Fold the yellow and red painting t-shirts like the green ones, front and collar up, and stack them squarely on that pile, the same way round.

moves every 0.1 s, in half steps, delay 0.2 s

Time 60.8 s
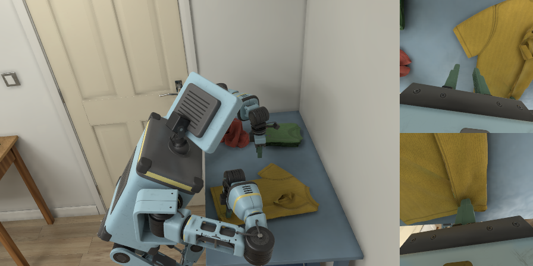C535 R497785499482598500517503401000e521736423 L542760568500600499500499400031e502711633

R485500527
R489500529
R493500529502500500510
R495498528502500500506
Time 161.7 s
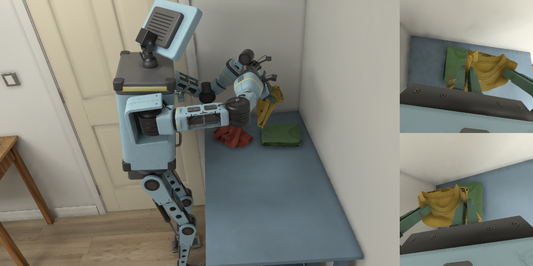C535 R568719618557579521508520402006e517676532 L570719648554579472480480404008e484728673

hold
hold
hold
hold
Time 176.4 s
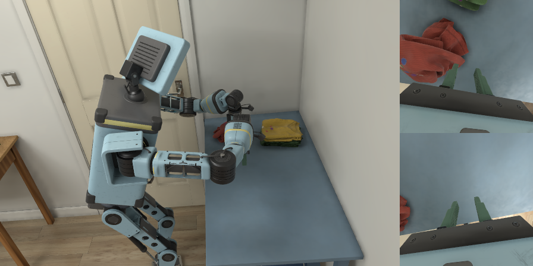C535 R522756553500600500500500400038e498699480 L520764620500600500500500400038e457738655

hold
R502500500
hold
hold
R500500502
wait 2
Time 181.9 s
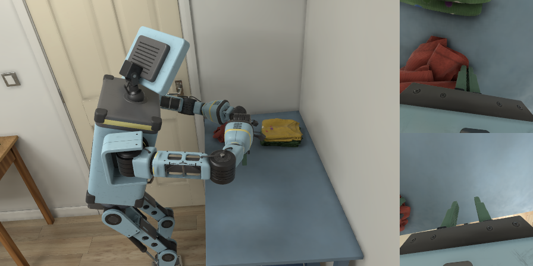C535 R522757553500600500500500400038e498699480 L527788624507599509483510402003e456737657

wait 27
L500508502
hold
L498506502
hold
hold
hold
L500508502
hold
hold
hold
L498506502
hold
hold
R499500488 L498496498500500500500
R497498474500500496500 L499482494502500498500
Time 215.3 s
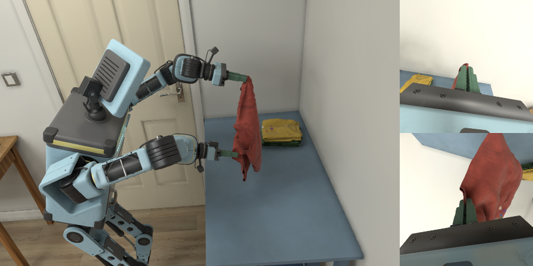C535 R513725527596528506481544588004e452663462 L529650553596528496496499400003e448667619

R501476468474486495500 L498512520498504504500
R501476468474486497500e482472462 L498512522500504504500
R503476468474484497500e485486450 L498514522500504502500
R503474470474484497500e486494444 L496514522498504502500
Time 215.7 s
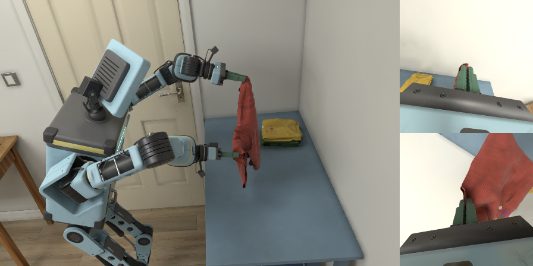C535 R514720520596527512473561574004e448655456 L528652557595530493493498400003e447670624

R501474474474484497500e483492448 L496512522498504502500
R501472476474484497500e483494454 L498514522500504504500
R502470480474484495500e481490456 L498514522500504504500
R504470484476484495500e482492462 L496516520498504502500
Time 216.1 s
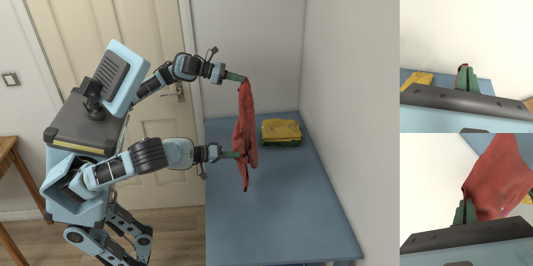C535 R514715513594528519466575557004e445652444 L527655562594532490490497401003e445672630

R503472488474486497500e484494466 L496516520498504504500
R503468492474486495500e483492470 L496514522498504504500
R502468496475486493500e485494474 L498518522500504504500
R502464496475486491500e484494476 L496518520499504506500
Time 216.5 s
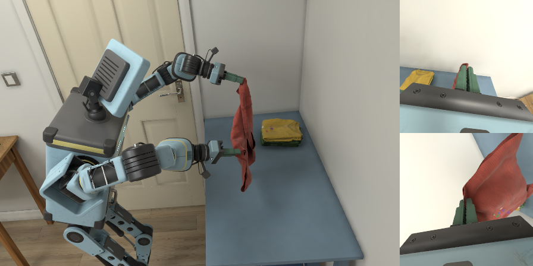C535 R514708510593529524463585537004e441651435 L526658567593534486487495401003e442675635

R502462496475486491500e484492480 L496518518497504506500
R502460498475486489500e484490480 L496518520497504506500
R500460498475486489500e484492482 L496522520499504506500
R502458498475486489500e484492482 L496522520499504506500
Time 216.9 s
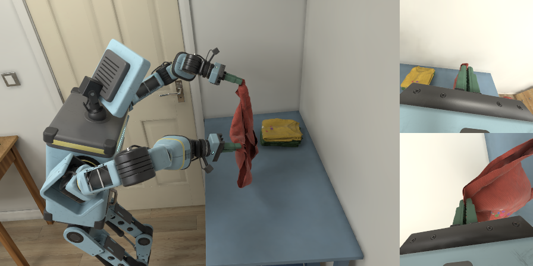C535 R515700509591528529466593516004e437649430 L525662571591537483484494401003e440677639

R502458498475488491500e484490484 L496524520497504506500
R504452496475488491500e481486486 L496520520497502506500
R502454498475486491500e481486488 L496526520499504508500
R502452498475486489500e481486490 L494526519499504506500
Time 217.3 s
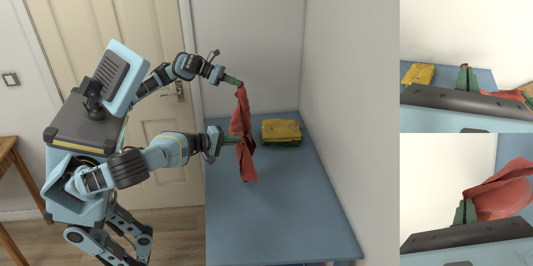C535 R515691508590527534473596495004e434647426 L524667576589541480482492402003e437680643

R504450498475486489500e481484492 L494528519497504506500
R504450500475486491500e481482494 L496526520497504506500
R502450500475488491500e480482496 L496524518497504506500
R502458500477488491500e484484498 L496524516499502506500
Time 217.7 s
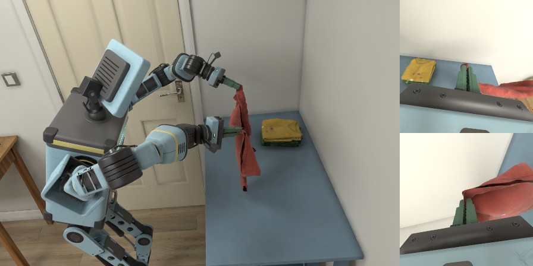C535 R516681508589527538482595474004e429644424 L523673580586545477479489403003e434683647

R502466500483490492500e486486500 L497520514500502504500
R502472498488494495500e490488501 L497512510
R502490498492496497500 L499510506
hold
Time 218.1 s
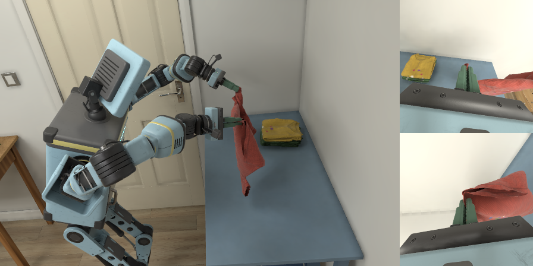C535 R517670508587527542492590458004e425640424 L523678584584548474478488403003e431685650

L500502498500500502500
hold
hold
hold
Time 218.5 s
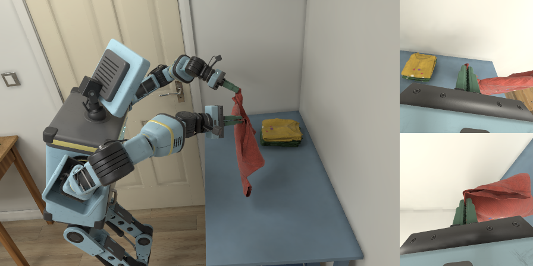C535 R517669508586528542494589454004e425639423 L522679584584549474478487403003e430685651

hold
hold
hold
hold
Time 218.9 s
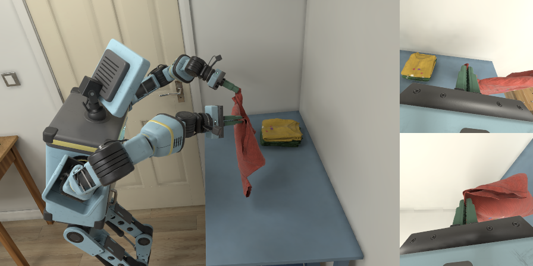C535 R517669508586527542494589455004e425639423 L522679584583549474478487403003e431685651

hold
hold
hold
hold
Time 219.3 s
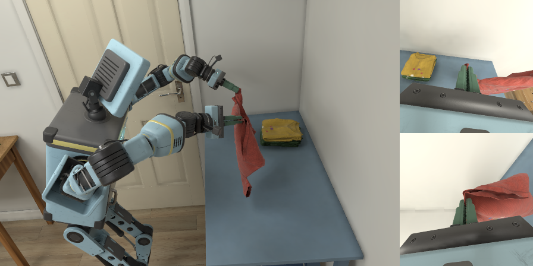C535 R517669508586527542494589455004e425639423 L522679584583549474478487403003e431685651

R503494510496500500500 L498514500
R506490523492502497500e510494523 L496532500
R509486533486502497500e517496530 L494550497
R512484541483500494500e520494538 L492562495
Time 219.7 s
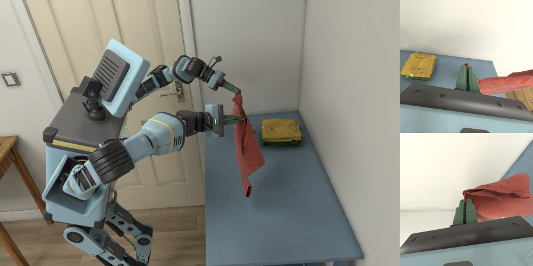C535 R517668509587528542494588453004e425638425 L522681584583549474478487403003e430686651

R513478546483500492500e519492546 L491568491
R513482548481502494500e521496549 L491576489498502500500
R513480546481502494500e521498549 L493574489
R511478545481500492500e519498546 L497572490
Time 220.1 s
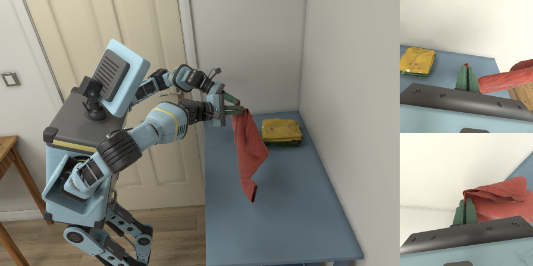C535 R520665518588529537498581442004e429637433 L521695582583549474477487403003e428691653

R511482543481500494500e521504547 L498576484
R512482541479502494500e519506546 L498574482
R512482541479500494500e517506546 L498576482
R510482541481500494500e511498549 L500572482
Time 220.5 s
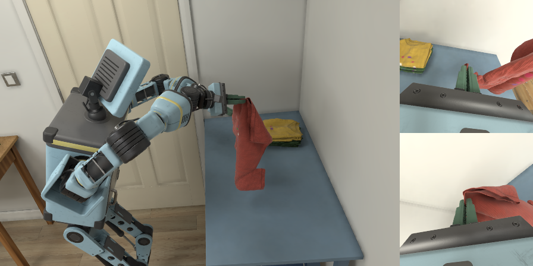C535 R523660528590530532501572430004e434637444 L520712579583548473477487404003e427699654

R508484537481500494500 L500570480
R507484533483500494500 L498564480
R505490525486500497500 L498552484e505522490
R504490517490500497500 L499534488
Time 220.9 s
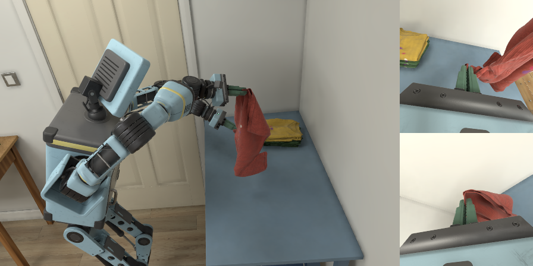C535 R525657537591530527504560420004e436637454 L520728575583548473477487404003e428706651

R503494508 L501516494
R500498502 L500506498
hold
hold
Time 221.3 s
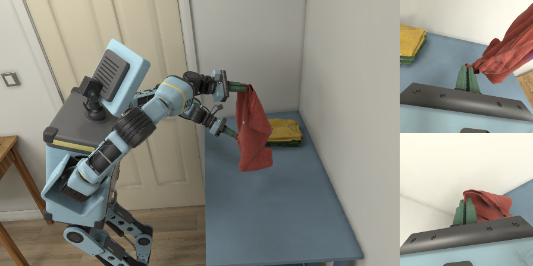C535 R526655541592530526505555417004e436636460 L520734573584548473477487404003e429710650

hold
L500502502500500500506
L500504502500500500522
hold
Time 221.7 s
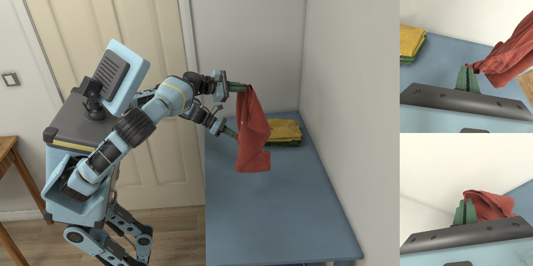C535 R526655540592530526505555417004e436636460 L520734573584548473477487404003e429710650

L498502500502500500517
L492500499502498498500
L486496499500498496505
L468486499499500492500
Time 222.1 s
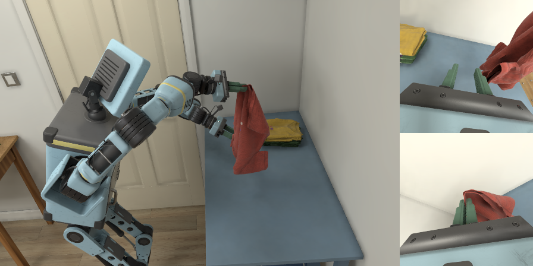C535 R526655540592530526505555417004e436636460 L519735573584548474477488403038e429711650

L448478494499500488505
R498500502498500500500 L439474491499500488500
L439468489500500486500e478498518
L447468488501498486500
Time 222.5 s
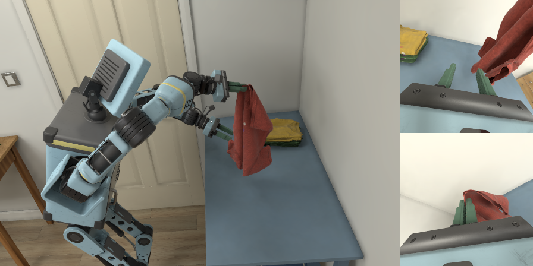C535 R526655540592530526505555417004e436636460 L511731572587542474477489403048e425712652

L457468485501498486500
R502500498 L466470478501496486500
L471468473502494484503
L471466467502494484500
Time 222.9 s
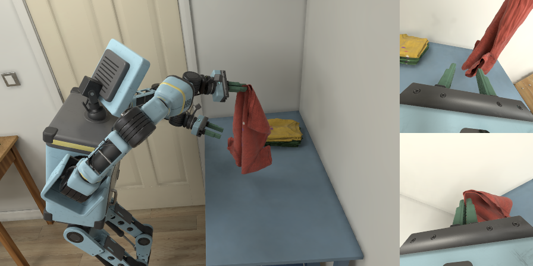C535 R526655541592530526505554416004e436636460 L500724569591533476477492403048e422712655

L472466463502494484500
L476464457502494484500e545512455
L481462452501494486500e550510445
L483462450501494486500e549512439
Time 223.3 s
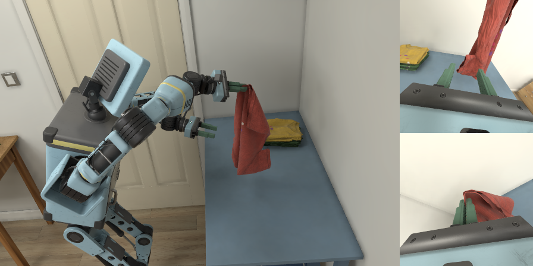C535 R526655540592530526505555416004e436636460 L493717562596522480481496402051e428716649

L489464453501494486500e545508438
L492474459501496488500e536506448
L497478472501496492500e526502461
L500488486500498496500e514500479
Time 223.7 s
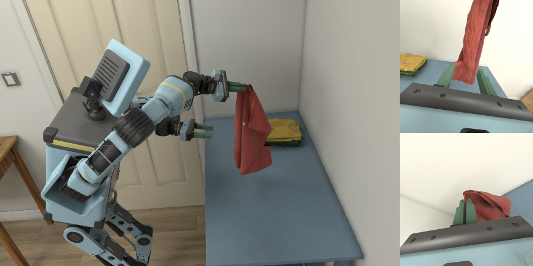C535 R526655540592530526505555416004e436636460 L490708550598511485485499401051e440718633

Le505500494
hold
hold
hold
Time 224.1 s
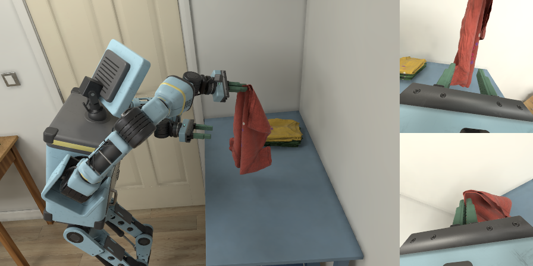C535 R526655540592530526505555416004e436636460 L490707548599509486486499401051e442718631

R500500500
hold
hold
hold
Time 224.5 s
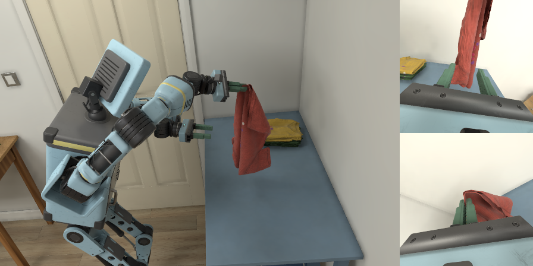C535 R526655540592530526505555416004e436636460 L490707548599509486486499401051e442718631

hold
hold
hold
hold
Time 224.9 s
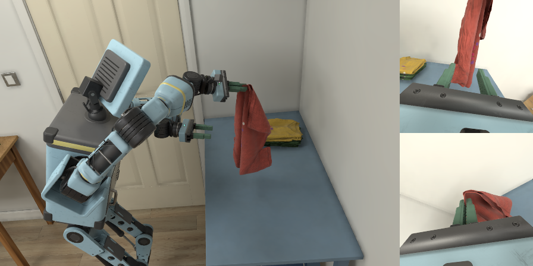C535 R526655540592530526505555416004e436636460 L490707548599509486486499401051e442718631

hold
hold
hold
hold
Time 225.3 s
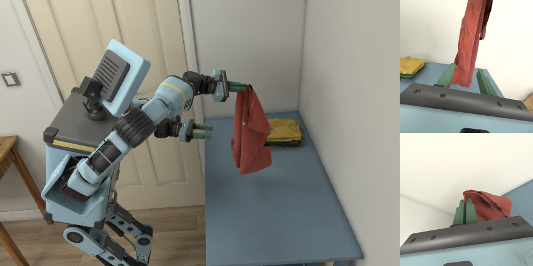C535 R526655540592530526505555416004e436636460 L490707548599509486486499401051e442718631

hold
hold
hold
hold
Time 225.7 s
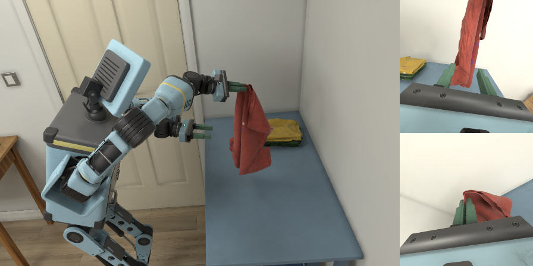C535 R526655540592530526505555416004e436636460 L490707548599509486486499401051e442718631

hold
hold
hold
hold
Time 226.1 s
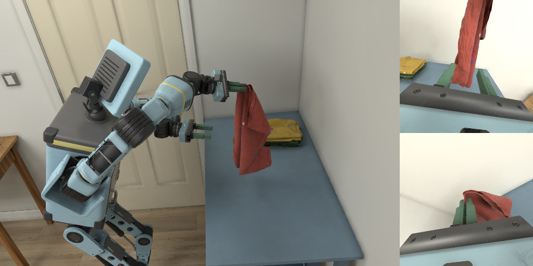C535 R526655540592530526505555416004e436636460 L490707548599509486486499401051e442718631

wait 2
L505494490500500500497
L512486481500502502500
L519480472
L526474467500502502500
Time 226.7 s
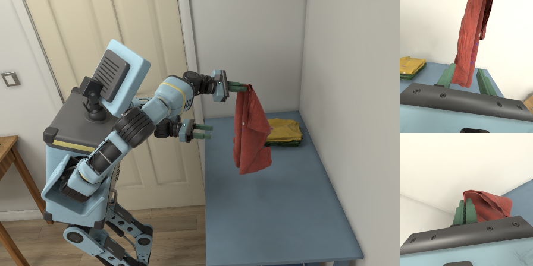C535 R526655541592530526505555416004e436636460 L490706547599509486486499401048e442718630

L532472463502504504500
L536472464502504504496e521472470
L538474466502504504500
L540474468
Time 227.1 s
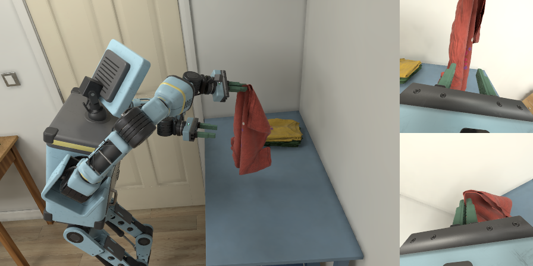C535 R526655540592530525505555416004e436636460 L496701540598511484484499401048e447715623

L541478470500502504500
L545478473500502504497
L545480475502500504500e515478473
L543482478e513478475
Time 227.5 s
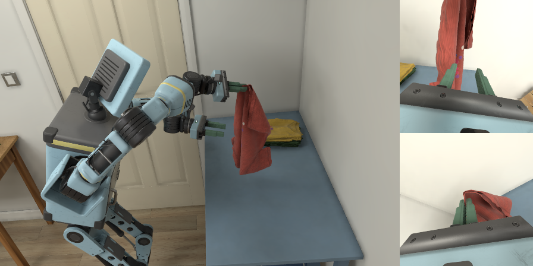C535 R526655540592531526505555416004e436636460 L505695533597514482482499402044e451710617

L536486484e508484483
L525492491500500502500
L513496495
hold
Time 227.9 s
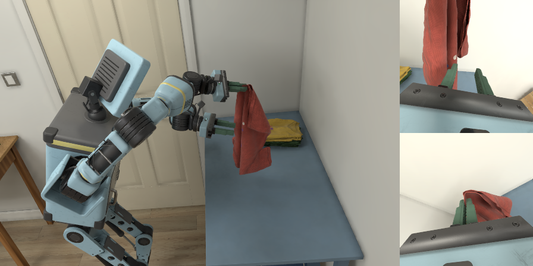C535 R526655540592530526505555416004e436636460 L514692529597516482482500402041e454706611

L500500500
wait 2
L500506496
L501512492500500500503
L501518488
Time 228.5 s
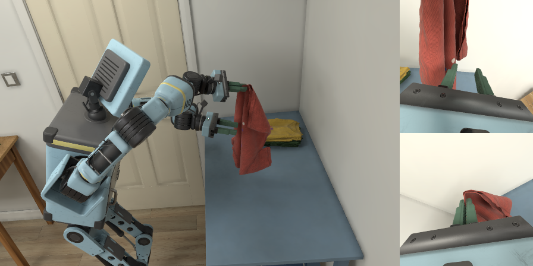C535 R526655540592530526505555416004e436636460 L516691528597517482482499402041e454706610

L503520486502500500500
L507520487
L511518489500502500500
L517518494
